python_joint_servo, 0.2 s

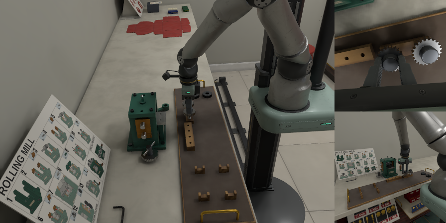R joints 45 36 -58 130 50 41 -42, 12 -380 78, 0 0 -100, -99 13 0, 27. Torso joints 512. Base. Camera 973 -439 718, -83 -3 -56, 1 100 -7
arm.servo_j([0.791, 0.633, -1.016, 2.264, 0.873, 0.718, -0.737])
arm.gripper.move(0.027)
torso.move(0.512)
base.move(0.000, 0.000, 0.000)

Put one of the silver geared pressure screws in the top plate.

arm.servo_j([0.759, 0.604, -1.052, 2.255, 0.822, 0.742, -0.723])
arm.gripper.move(0.000)
